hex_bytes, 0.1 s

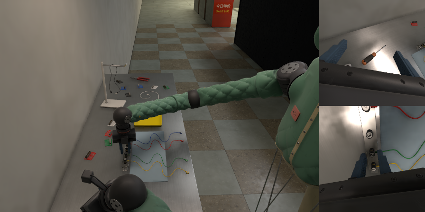R -172 821 992, 0 100 0, 99 0 15, 26. L -206 603 494, -64 66 41, 53 0 85, 110. Base. Camera 1721, 0 49 87, 100 0 0

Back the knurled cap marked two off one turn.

7FD80481E7FF7FE88EC30800800800800800800000800800800
